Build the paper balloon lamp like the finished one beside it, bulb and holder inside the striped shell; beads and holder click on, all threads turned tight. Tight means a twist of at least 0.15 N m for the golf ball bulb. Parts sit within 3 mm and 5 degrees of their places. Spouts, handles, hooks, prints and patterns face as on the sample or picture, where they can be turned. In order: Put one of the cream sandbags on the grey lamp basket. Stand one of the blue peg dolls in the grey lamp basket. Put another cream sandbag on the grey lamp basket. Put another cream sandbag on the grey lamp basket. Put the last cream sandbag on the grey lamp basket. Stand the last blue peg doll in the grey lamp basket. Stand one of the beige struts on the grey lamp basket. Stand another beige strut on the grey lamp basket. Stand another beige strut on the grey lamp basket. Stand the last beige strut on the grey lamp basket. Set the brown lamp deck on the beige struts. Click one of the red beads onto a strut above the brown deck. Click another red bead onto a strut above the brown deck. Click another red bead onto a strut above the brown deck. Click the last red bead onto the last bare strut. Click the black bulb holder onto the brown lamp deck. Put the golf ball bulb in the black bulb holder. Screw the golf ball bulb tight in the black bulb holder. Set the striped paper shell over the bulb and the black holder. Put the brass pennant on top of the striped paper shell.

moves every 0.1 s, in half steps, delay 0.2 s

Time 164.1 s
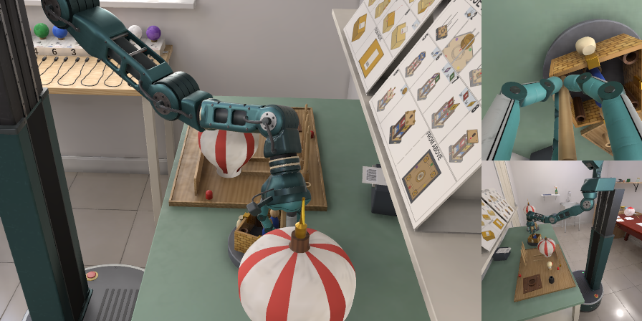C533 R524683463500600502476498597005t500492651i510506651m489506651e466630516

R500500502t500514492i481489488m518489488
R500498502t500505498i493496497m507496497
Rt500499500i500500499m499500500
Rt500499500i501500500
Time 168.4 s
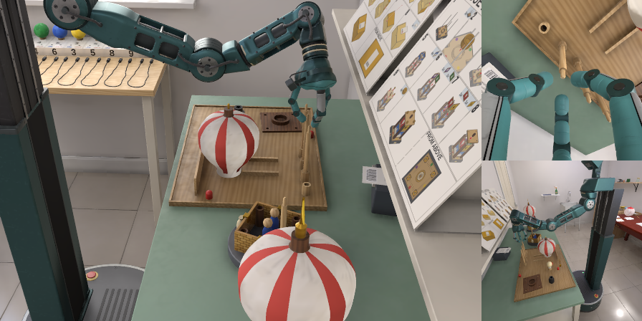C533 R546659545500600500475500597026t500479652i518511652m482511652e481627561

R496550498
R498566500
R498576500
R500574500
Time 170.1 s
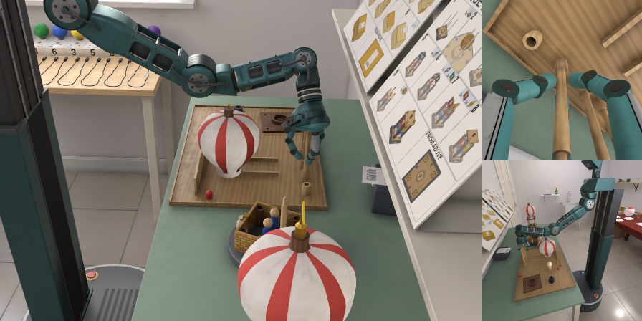C533 R545687545500600500475500597017t500484652i515509652m485509652e476638561

Rt500505500i496498500m504497500
Rt500505500i496498500m504497500
Rt500503499i496497498m505497498
Rt500511494i486492491m514492491
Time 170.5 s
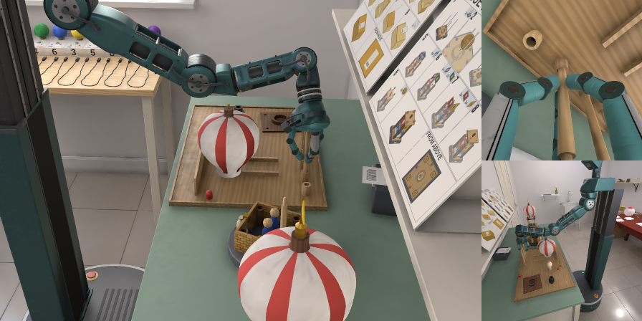C533 R545687545500600500475500597009t500489653i512507653m488507653e476638561

Rt500518488i477487482m523487482
Rt500520486i475485480m525485480
Rt500519487i475486481m525486481
Rt500519488i476486482m524486482
hold
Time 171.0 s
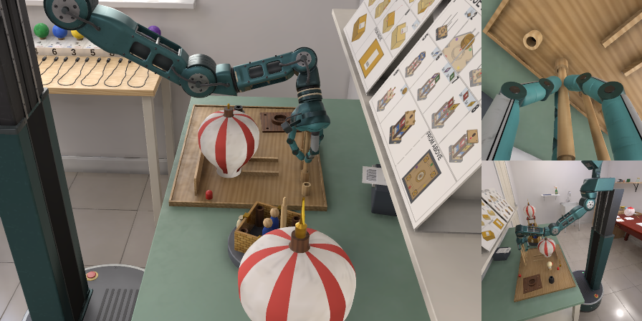C533 R545687545500600500475500597005t500491651i510506651m490506652e476638561

hold
R500482500
R500462498
R498436496
R492420488500498500500
R480418466
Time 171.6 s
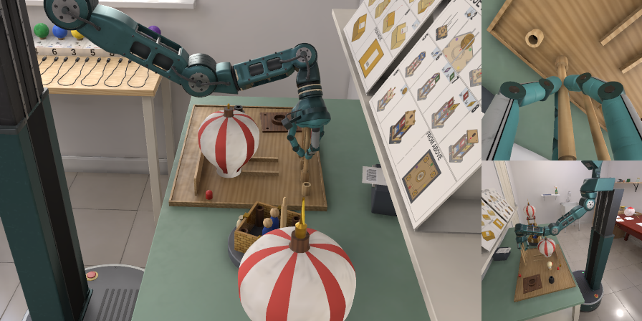C533 R545681545500600500475500597005t500491651i510506651m490506652e476636561

R467428442500498500500
R457444426
R453460416502496502500
R449478411
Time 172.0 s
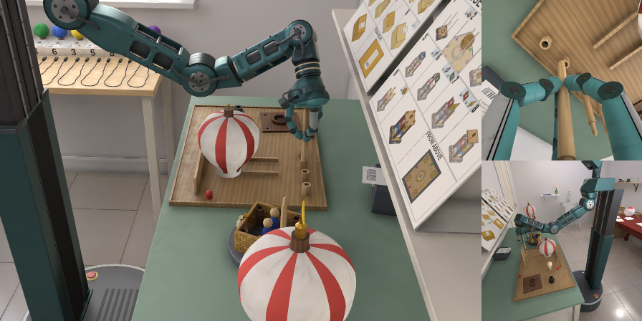C533 R541666538500600500474500597005t500491651i510506651m490506652e476636557

R449490409500496502500
R447496409500496500500
R447498409500496500500
R447500407500496502500
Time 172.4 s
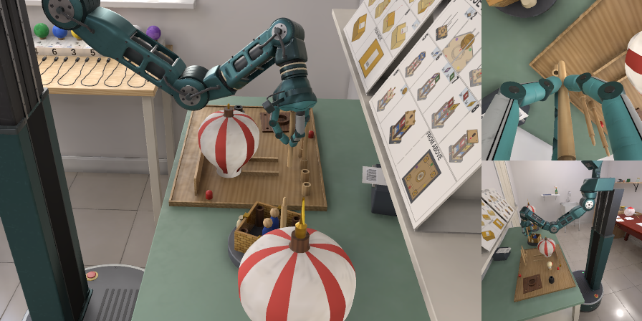C533 R529660516500600501471499596005t500491651i510506651m490506652e471642543

R449500407500496502500
R449500409500496500500
R447502409500496500500
R449506409
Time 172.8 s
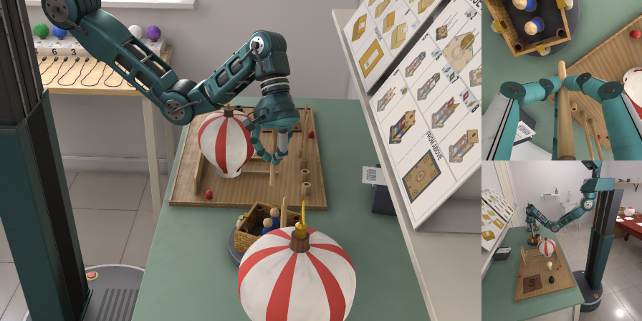C533 R517660496499600501468499595005t500491651i510506651m490506652e465644531

R451510415500498500500
R461522434
R472534452500498500500
R486536476
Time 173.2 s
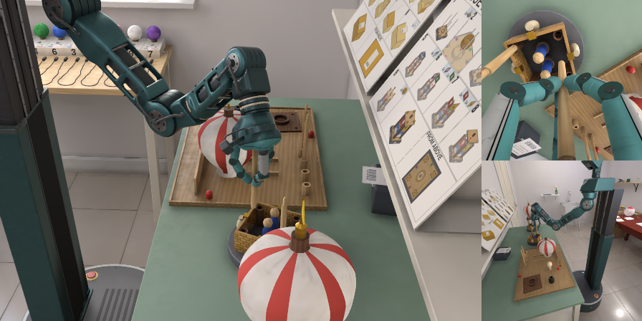C533 R508661479499600502466498594005t500491651i510506651m490506652e459645523

R496530492
R500518500
hold
hold
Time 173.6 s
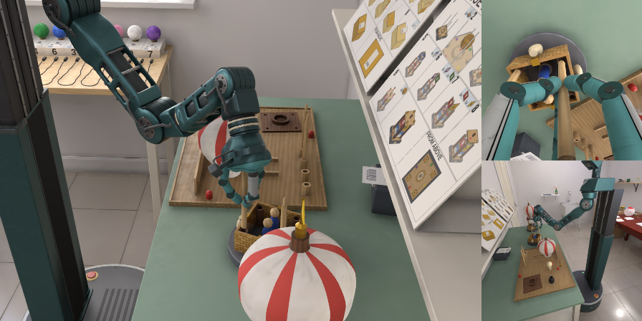C533 R504669473499600502465498594005t500491651i510506651m490506652e455648521

hold
R500500500
R500504500
R500508500502500500500
R498510500
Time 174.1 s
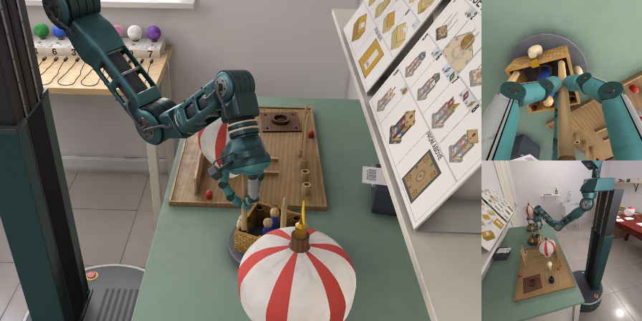C533 R504669473499600502466498594005t500491651i510506651m490506652e454649521

R498510500
R500510500
R500508502
R500506502
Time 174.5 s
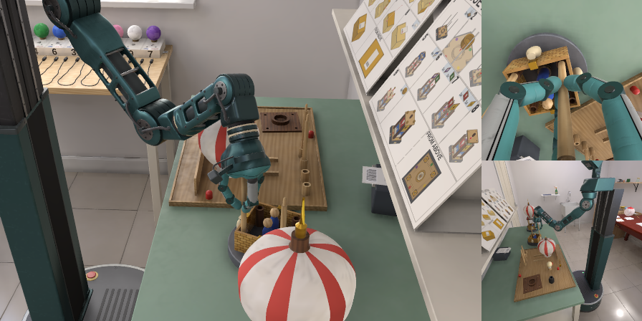C533 R503671473499600502465498594005t500491651i510506651m490506652e454649521

hold
hold
R500518500
R500530500
R500542502
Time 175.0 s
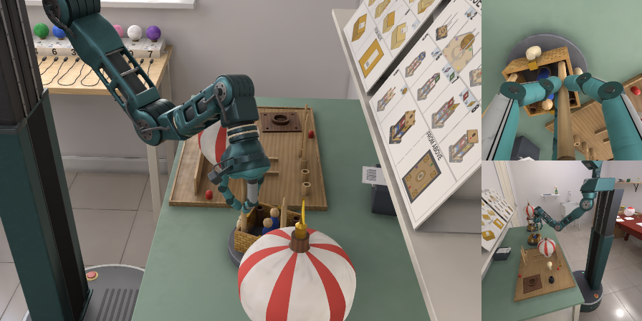C533 R503671473500600502465498594005t500491651i510506651m490506652e454649522

R500552502
R500556500
R500552500
R500544502
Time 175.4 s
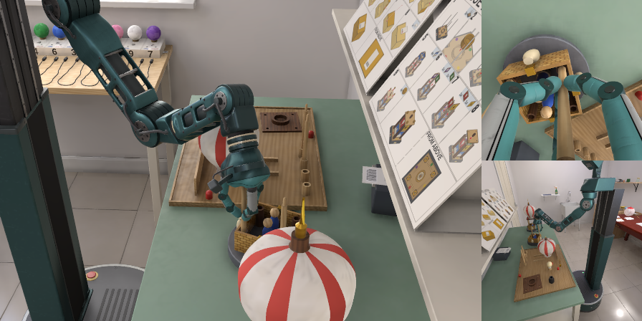C533 R503679473500600502466498594005t500491651i510506651m490506651e451653523

R500534502
R500530502502502502500
R500530502
hold
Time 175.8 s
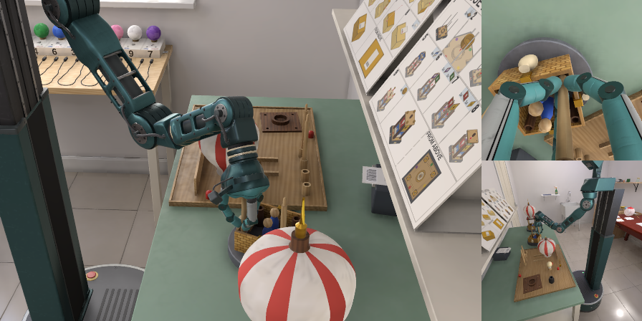C533 R504683473500600502466499594005t500491651i510506651m490506651e450654524

hold
R500516502
R500506502t500514492i481489488m519489488
R500504502t500505498i493496497m507496497
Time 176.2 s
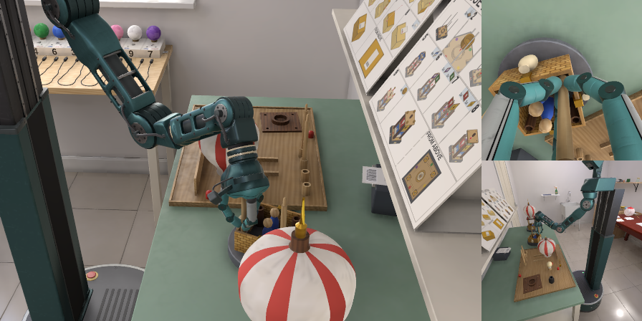C533 R503683473500600502466498594005t500491651i510506651m490506651e451654524

Rt500499500i501500500m499500500
hold
R500506502t500499499i501501499m499501499
Rt500499499i502501499m499501499
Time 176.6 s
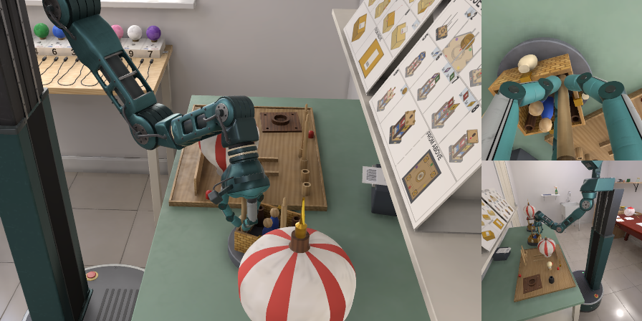C533 R503683473499600503466497594008t500489652i512507652m489507652e451654524

Rt500495500i504502500m496502500
Rt500493501i505503501m495503501
Ri503502501m496502501
hold
